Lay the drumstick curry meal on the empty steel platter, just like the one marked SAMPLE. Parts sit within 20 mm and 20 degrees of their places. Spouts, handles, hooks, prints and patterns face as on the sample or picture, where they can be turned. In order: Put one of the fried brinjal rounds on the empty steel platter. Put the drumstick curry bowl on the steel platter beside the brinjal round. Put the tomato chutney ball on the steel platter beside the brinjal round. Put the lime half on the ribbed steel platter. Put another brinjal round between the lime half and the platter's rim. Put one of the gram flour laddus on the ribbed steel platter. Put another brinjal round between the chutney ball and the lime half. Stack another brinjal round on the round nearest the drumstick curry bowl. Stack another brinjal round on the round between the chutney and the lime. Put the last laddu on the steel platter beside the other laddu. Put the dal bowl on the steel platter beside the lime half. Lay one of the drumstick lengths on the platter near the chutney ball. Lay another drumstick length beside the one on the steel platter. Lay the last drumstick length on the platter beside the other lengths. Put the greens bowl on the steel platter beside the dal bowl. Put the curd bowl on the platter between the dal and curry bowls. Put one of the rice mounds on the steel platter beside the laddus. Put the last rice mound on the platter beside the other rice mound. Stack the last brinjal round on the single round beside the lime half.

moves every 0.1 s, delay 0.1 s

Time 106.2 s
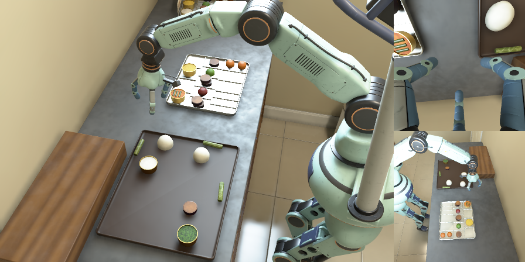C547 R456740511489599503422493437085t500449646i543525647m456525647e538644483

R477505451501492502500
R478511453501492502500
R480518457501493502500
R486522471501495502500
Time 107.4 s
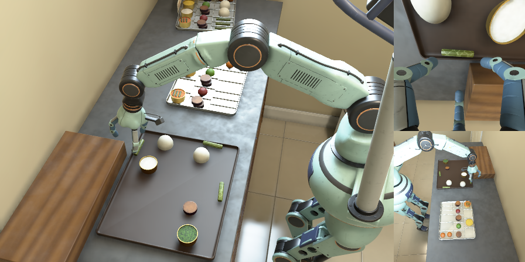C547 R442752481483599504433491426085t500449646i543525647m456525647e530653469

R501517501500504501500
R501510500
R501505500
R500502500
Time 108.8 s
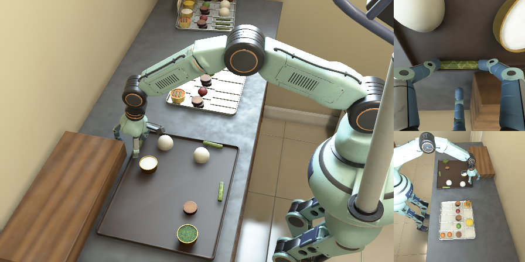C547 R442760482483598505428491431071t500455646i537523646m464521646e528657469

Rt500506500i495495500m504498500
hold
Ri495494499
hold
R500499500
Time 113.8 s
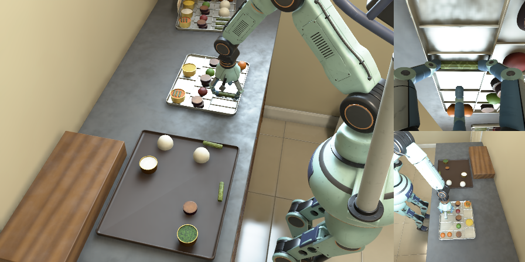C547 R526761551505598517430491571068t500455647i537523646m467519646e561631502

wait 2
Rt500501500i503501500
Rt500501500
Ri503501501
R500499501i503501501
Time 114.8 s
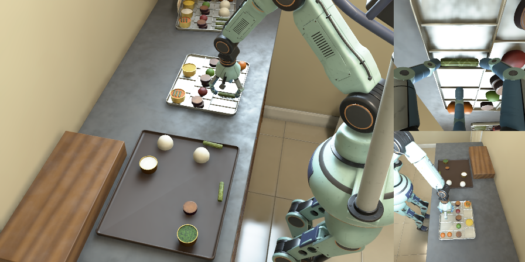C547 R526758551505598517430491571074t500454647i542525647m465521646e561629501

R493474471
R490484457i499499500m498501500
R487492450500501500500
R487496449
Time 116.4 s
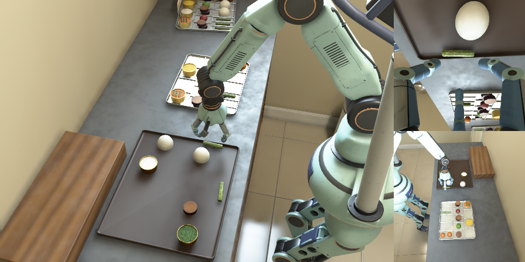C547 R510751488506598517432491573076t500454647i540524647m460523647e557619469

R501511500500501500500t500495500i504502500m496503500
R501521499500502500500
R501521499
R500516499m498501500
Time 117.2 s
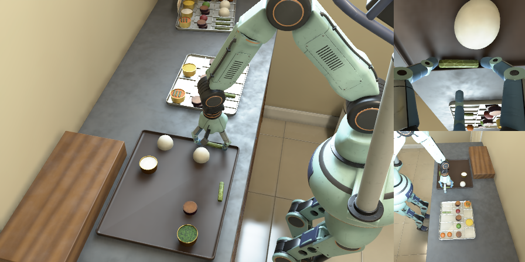C547 R511760487505599516434491574085t500449647i543525647m456526647e551624470

hold
Rt500512500i491494500m510494500
Rt500503500i496497500m504497500
Rt500505499i493495499m506496499
Rt500505499i492495499m506496499
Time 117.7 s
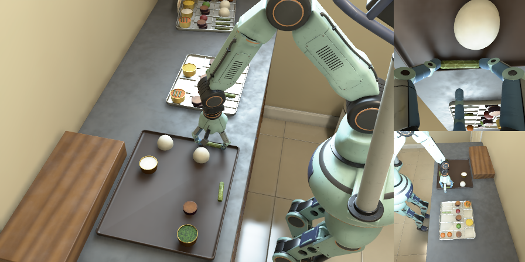C547 R510760487505599516434491574074t500456647i540523647m461522647e551624470

hold
hold
Rm503499500
Ri494496499
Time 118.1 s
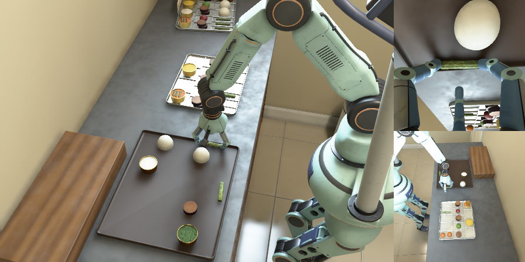C547 R510761487505599516434491574067t500457646i537522646m468519646e551624470

hold
R500496500
R500490500
R502481505
R504472513
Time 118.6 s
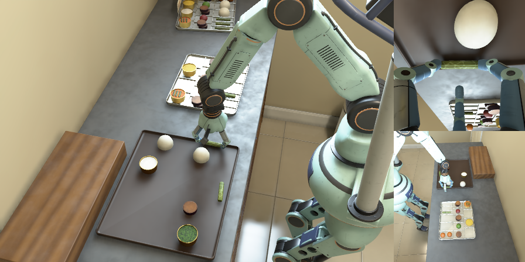C547 R510758487505599516434491574066t500457646i537522646m468519646e553623470

R506472525
R509481540500499499500t500505499i496494499
R511490551500498499500
R512496553
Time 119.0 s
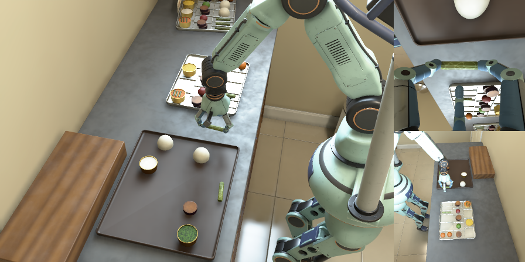C547 R514747501505599516433492574065t500457646i536523646m468519646e562617476

R512499552500498500500
R512501552
R513503553501498500500
R512506553501498500500
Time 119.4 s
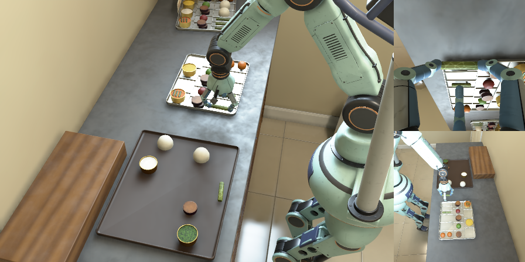C547 R519747524505599516431492572065t500457646i536522646m468519646e564619486

R510511544
R507515530i497493500
R504513517
R501506506501499500500
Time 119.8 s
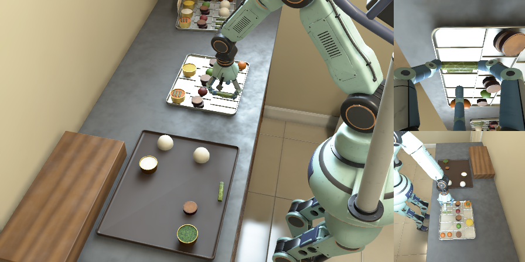C547 R523751540505599516430492571065t500457646i536522646m468519646e563623493

R500501501
hold
hold
R500510498
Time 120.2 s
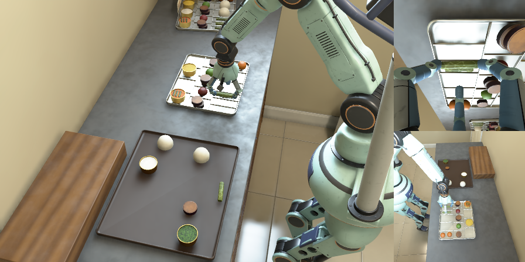C547 R523753542505598517429491570066t500457646i537522647m468519646e562625495

R499518498
R499519498
R499514499
R501509499
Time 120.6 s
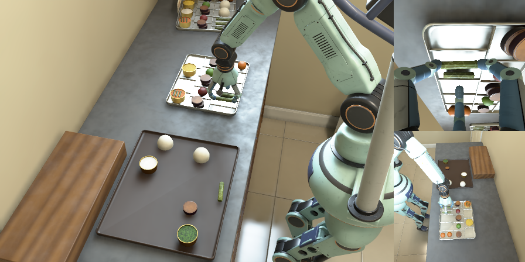C547 R523759542505598517429491570066t500457646i537522647m468519646e560628496

R500504500
hold
hold
Rt500503500i497496499
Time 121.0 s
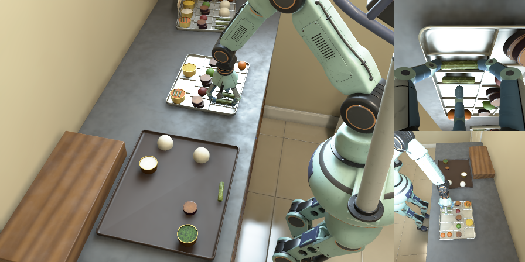C547 R523761541504598517429491570065t500457646i537521647m468519646e559629497

Rt500501500i499499500
Rt500499500i501501500m499501500
Rt500497500i503502500m497502500
Rt500497500i504502500m496502500
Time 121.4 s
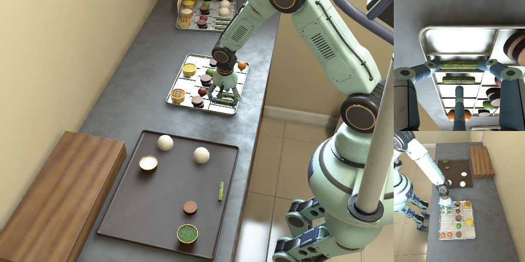C547 R523761541504598517429491570067t500455646i537522646m468519646e559629497

hold
hold
Rt500499500i504502501
hold
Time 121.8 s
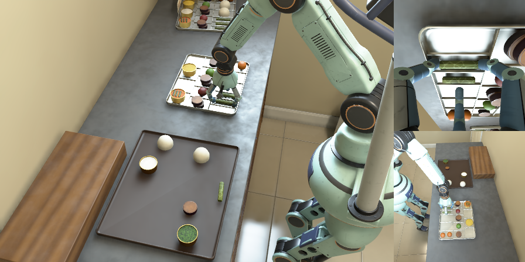C547 R523761541504598517429491570072t500453646i538523646m465521646e559629497

Rt500499500i504502501
R500499500t500500499i505502501
R500494500t500502500
R500487499i504501501
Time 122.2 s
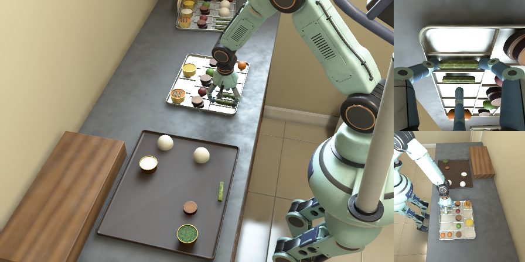C547 R523761541504598517429491570074t500453646i541524647m465521646e559629497

R499476493i500500501m496502500
R498469485500498500500i498499500m496502501
R497474473499492499500t500499500i497499499m496502501
R496485463498486499500i498499499
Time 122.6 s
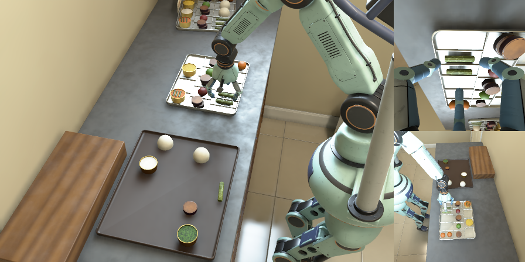C547 R522749535504599517426492566076t500454646i541524647m461522646e564621490

R495492461498483500500
R495496463498482500500
R496499464498482500500
R496500464498482500500
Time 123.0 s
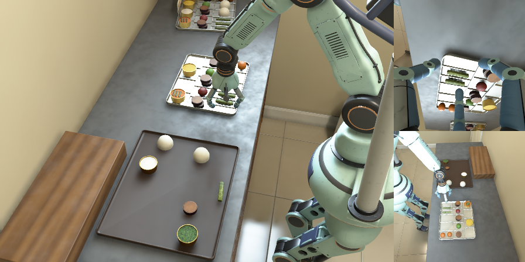C547 R520747518500599515411493545076t500454646i540523647m460523647e566616482

R496500464498482500500
R495500464498483500500
R495500464499482500500
R496500464499482500500
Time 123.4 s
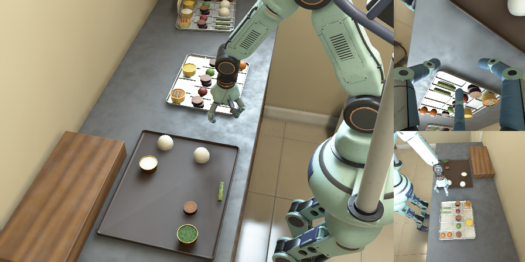C547 R518747504496599513403494523076t500454646i540523647m460523647e567614477

R496500464499483501500
R496500464499483501500
R496500464499482501500
R495500464499482501500
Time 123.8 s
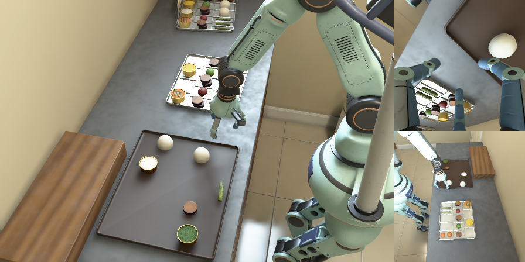C547 R516747486492599511401492492076t500454646i540523647m460523647e568612469

R495500465500482501500
R496500464500482501500
R496500464500482501500
R496501464500483501500
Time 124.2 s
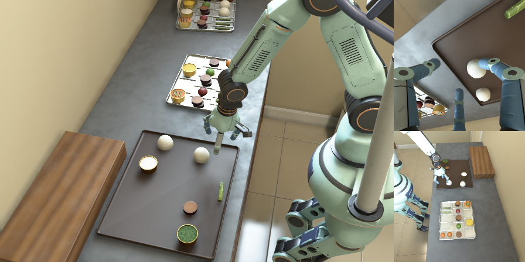C547 R514747472488599509406491468076t500454646i540523647m460523647e568611464

R495501464501483501500
R495501464501482501500
R495501464501482502500
R496501464501482502500
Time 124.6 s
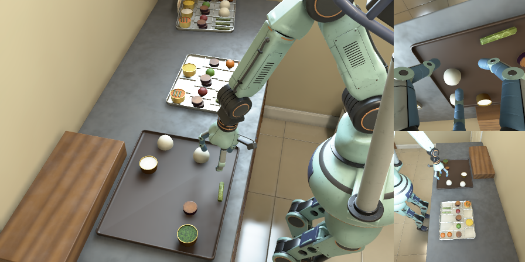C547 R512747454483598507420491441076t500454646i540523647m460523647e567611457

R496503463501482502500
R495505464501484502500
R496509469500488501500
R497511476500493501500
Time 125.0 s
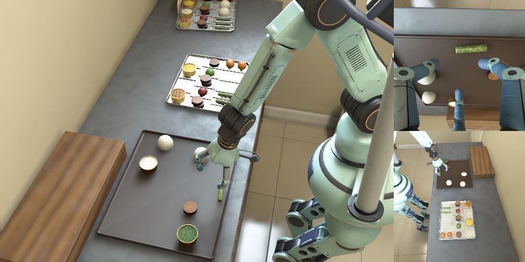C547 R510749438480598505436490424076t500454646i540523647m460523647e564613450

R499508488
hold
R500500500
hold
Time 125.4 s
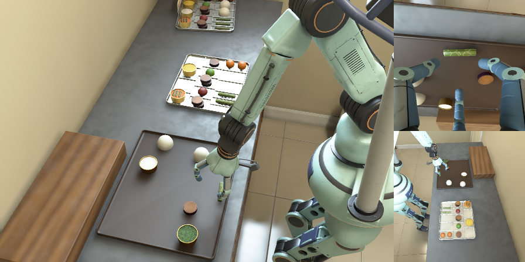C547 R509751435479598504438490423076t500454646i540523647m460523647e562614448

R500502500t500495500i504502500m495503500
R500511499499498499500
R500519498499497499500
R500519498
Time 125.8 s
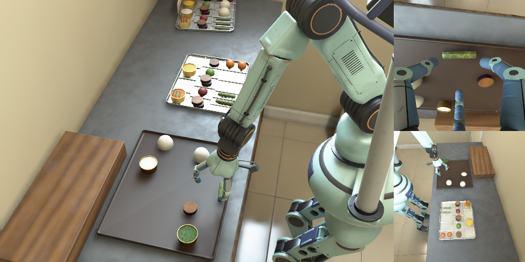C547 R509754435480598503439490422084t500449646i543525647m457525647e561615448

R500515499500499500500
R500509500
R500504500
R500502500
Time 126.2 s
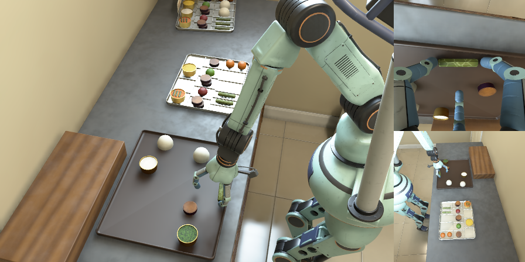C547 R509760434480598503440490421086t500449646i544525647m456526647e556619447

hold
hold
Rt500512500i490494500m510494500
Rt500503500i496498500m504498500
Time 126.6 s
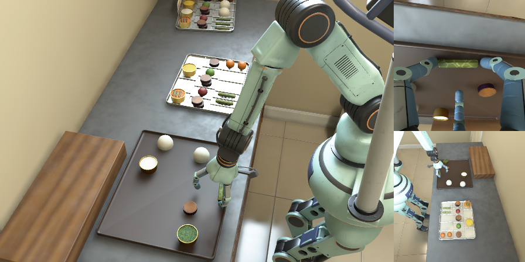C547 R509760434480598503440490421085t500449646i543525646m456525647e555620447

Rt500505500i493496500m506496500
Rt500504499i493496499m505497499
Rm506497499
Rt500506499i494495499m505497499
